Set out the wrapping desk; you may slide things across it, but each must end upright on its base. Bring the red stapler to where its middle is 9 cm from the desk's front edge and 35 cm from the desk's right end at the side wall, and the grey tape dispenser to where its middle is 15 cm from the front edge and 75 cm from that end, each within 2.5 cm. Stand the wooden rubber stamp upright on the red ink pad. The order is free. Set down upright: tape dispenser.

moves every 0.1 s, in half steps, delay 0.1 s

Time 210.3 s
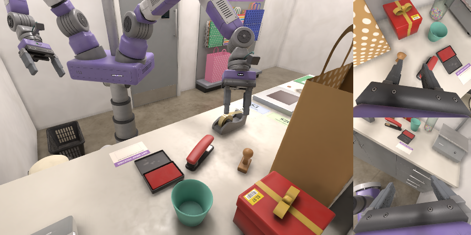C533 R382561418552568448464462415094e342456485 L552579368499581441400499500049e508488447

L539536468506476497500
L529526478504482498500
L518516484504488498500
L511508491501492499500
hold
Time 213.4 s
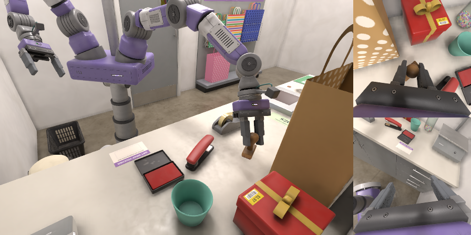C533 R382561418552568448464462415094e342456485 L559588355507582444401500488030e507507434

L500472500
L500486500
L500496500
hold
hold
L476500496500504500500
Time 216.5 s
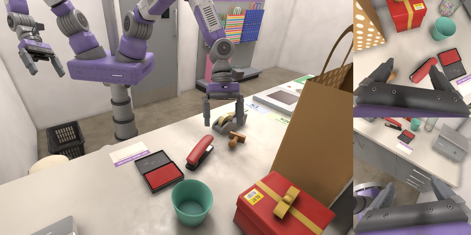C533 R382561418552568448464462415094e342456485 L542584373506583445401500489094e505483447

L538500550501488499500
L528500535500492500500
L519500524500494500500
L510500512
hold
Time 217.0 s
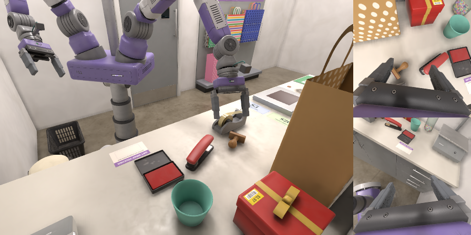C533 R382561418552568448464462415094e342456485 L549584382510584446402500482094e507481452

hold
L501502501506506500500
L504504501508514500500
L507506498513522498500
L510508501514528497500
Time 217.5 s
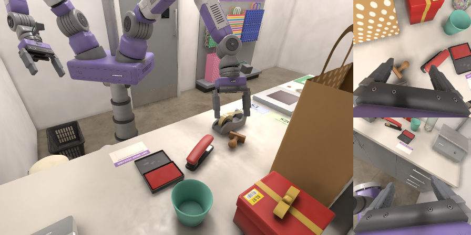C533 R382561418552568448464462415094e342456485 L550585383506587450400502491094e506483449

L511506503517532497500
L513506507517532497500
L511506505518532495500
L511508505518532495500
L513508504517532497500
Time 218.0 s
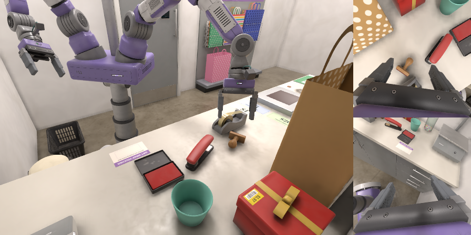C533 R382561418552568448464462415094e342456485 L553587384496593465402504521094e506490443

L513508504517532497500
L514506505517530497500
L511506505517528497500
L510504504514526497500
L509504503510520498500
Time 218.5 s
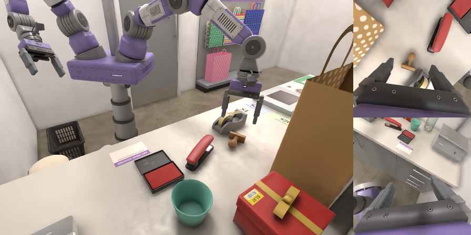C533 R382561418552568448464462415094e342456485 L556588385491598482413501549094e508500438

L507502501507514498500
L504502501504508498500
L501500499503504500500
L500500500
hold
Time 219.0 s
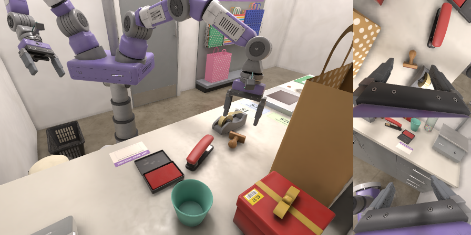C533 R382561418552568448464462415094e342456485 L557588385490598486416500554094e508503437

hold
L496522496499502499497
L491548492500504500500
L487574488500506500500
L490584485500506500496
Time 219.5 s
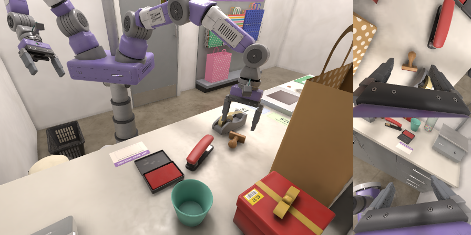C533 R382561418552568448464462415094e342456485 L555600383490598486418500557089e509509436

L490580488500504500500
L494566492500502500497
L496548493
L498536496499500499497
L498526496
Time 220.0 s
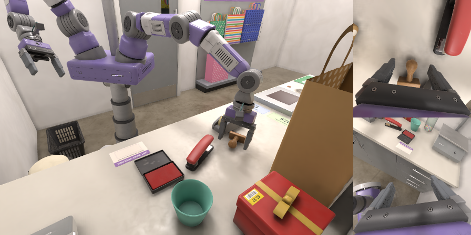C533 R382561418552568448464462415094e342456485 L554614381490598486418500558083e510522434

L499520499500500500497
L499512499
L500506500500500500497
hold
L500502500500500500497
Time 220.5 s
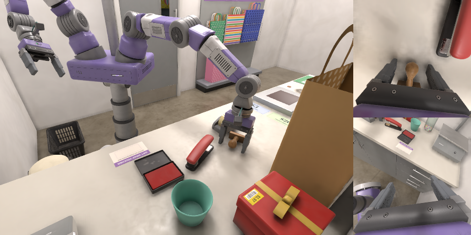C533 R382561418552568448464462415094e342456485 L554616381490598486418500558074e510525434

hold
L500502500500500500497
hold
hold
L500502500500500500497
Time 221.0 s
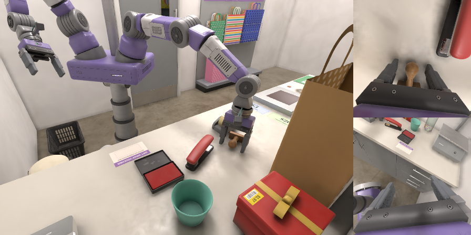C533 R382561418552568448464462415094e342456485 L554616381490599486418500558069e510525434

hold
hold
L500502500500500500497
hold
hold
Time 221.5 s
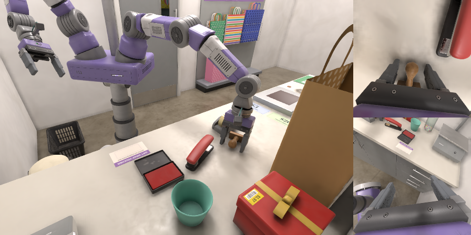C533 R382561418552568448464462415094e342456485 L554616381490599486418500558066e510524434

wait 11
L500502500500500500497
L500502500500500500496
hold
hold
L500502500500500500497
hold
L501502499500500500497
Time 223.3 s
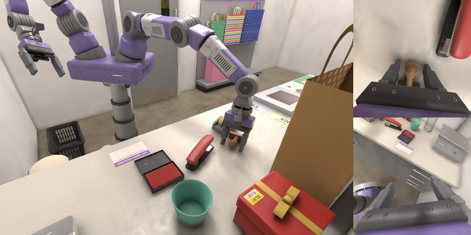C533 R382561418552568448464462415094e342456485 L554616381490599486418500558057e510524434

hold
L500502500500500500497
hold
L500502500500500500497
hold
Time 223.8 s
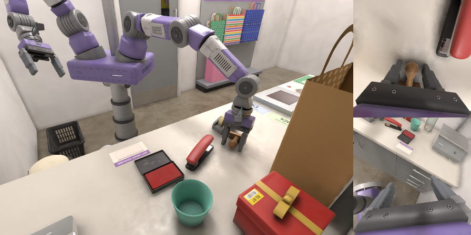C533 R382561418552568448464462415094e342456485 L554616381490599486418500558051e510524433

hold
L500502500500500500497
hold
hold
L501502499499500501497
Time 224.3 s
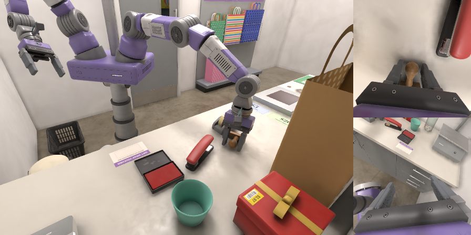C533 R382561418552568448464462415094e342456485 L554616381490599486418500558045e510524433

hold
L500502500500500500497
hold
L499502499500500500497
hold
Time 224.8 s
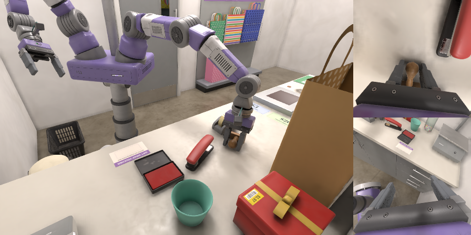C533 R382561418552568448464462415094e342456485 L554616381490598486418500558039e510524434

L500502500500500500497
hold
hold
L500502500500500500497
hold
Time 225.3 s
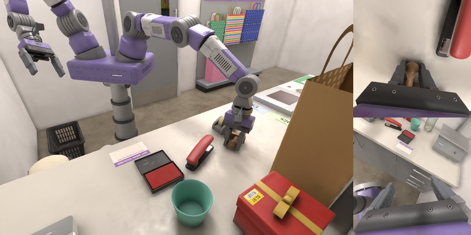C533 R382561418552568448464462415094e342456485 L554616381490598486418500558033e510524434

L500502500500500500497
L501498499
L501484499
L501466499
L500450500
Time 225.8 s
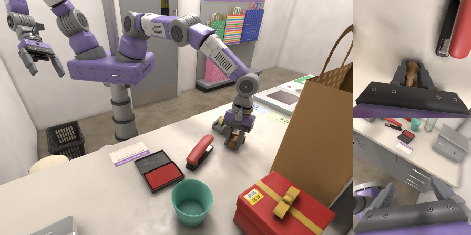C533 R382561418552568448464462415094e342456485 L554612381490598486418500558031e509521434

L499446501500500500496
L500446500500500500509
L500446500
L500448500
L500450500
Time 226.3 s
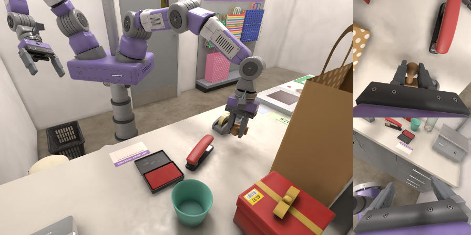C533 R382561418552568448464462415094e342456485 L554598381490598486418500558031e508510434

L500460500
L500474500
L500488500
L500496500
hold
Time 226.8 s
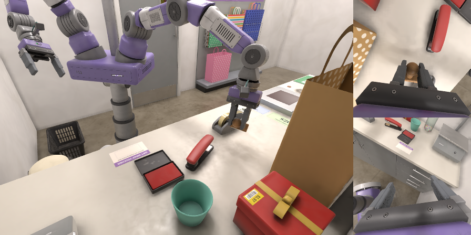C533 R382561418552568448464462415094e342456485 L554593381490598486418500558031e507506435

hold
L500500500500500500490
L500500500500500500490
L500500500500500500490
hold
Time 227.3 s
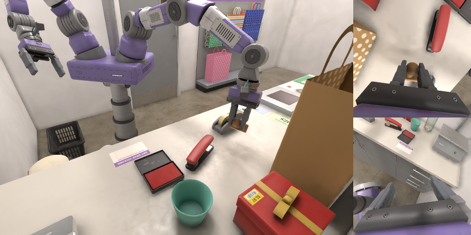C533 R382561418552568448464462415094e342456485 L554593381490598486418500558030e507506435

hold
hold
L496478496497496500500
L487458490494492500500
L467458477489484500500
L448476467482476502500
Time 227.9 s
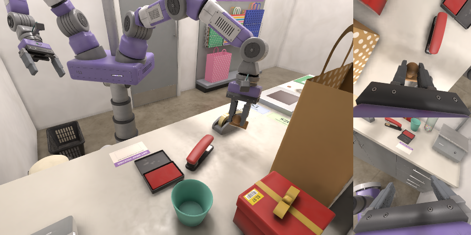C533 R382561418552568448464462415094e342456485 L549586378491597479414503550030e505499436

L440488462477472501500
L441496460477470501500
L441498460477470501500
L443498462477470501500
L443496462476470499500
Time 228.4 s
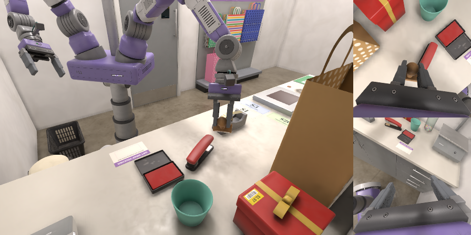C533 R382561418552568448464462415094e342456485 L533585367500590457403511523030e497486438

L443496462476470499500
L443496462476470502500
L445496462476470502500
L445498465477470501500
L445498465479470499500
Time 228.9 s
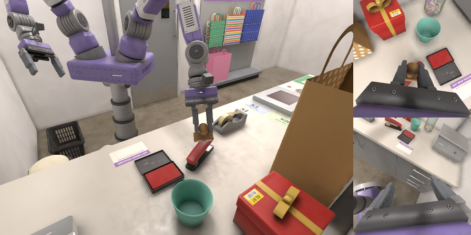C533 R382561418552568448464462415094e342456485 L519584358512580442401512496030e498482442

L445496465477470501500
L447492463475470501500e524532495
L445492462475470501500e504532479
L441494460475470501500
L443500465476470499500
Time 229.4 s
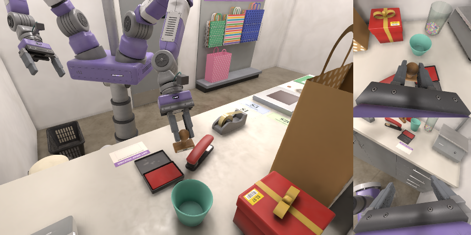C533 R382561418552568448464462415094e342456485 L503583348532565431407506463030e503491439

L445510467477470501500
L453538471480474500500
L463562475484478499500
L478568485490488499500
L491560495496496499500
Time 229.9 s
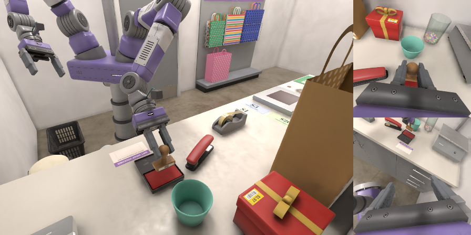C533 R382561418552568448464462415094e342456485 L494594342544556430415500447030e497508427

L500544503
L500528503500500500500
L501512501
L500504500
hold
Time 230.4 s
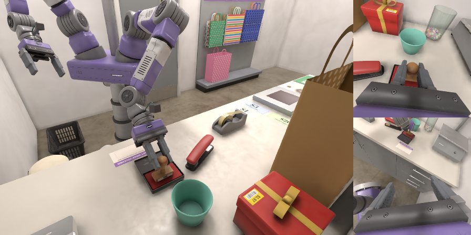C533 R382561418552568448464462415094e342456485 L494600342545555429416500446030e496513425

L500504500
L500504500501500501525
hold
hold
hold
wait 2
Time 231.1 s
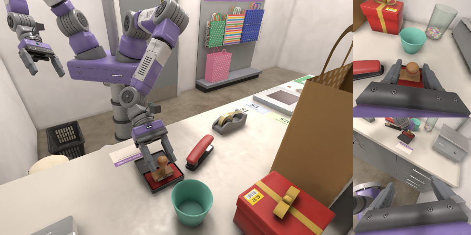C533 R382561418552568448464462415094e342456485 L494601342545555430416500446055e496514425

hold
hold
L492482512
L482460527
L476436543500502500500
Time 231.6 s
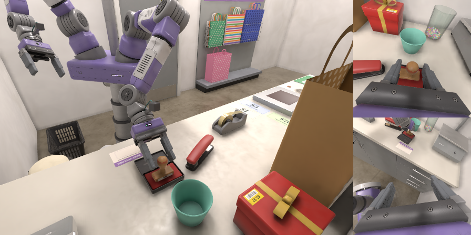C533 R382561418552568448464462415094e342456485 L492597345545555430416500446055e497509426

L479426554503508500506
L496436551507518498500
L517458543511528500510
L532482533514534500500
L539494526514536500514
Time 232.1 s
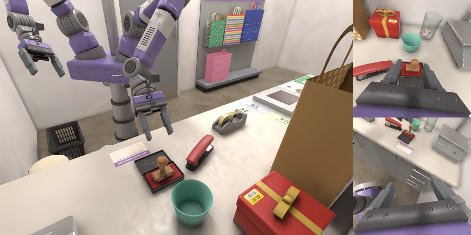C533 R382561418552568448464462415094e342456485 L492583357531560427407504463064e503491439

L542502520514536500500
L541506517513536501505
L543508516513536501500
L541508517514536500504
L541506517514536500500
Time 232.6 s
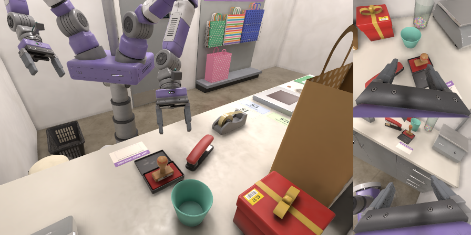C533 R382561418552568448464462415094e342456485 L505585362505570429400507500078e511486450

L543508519514536500504
L544508520513536501500
L542508520513536501505
L542508520511534500500
L542506520513534498507
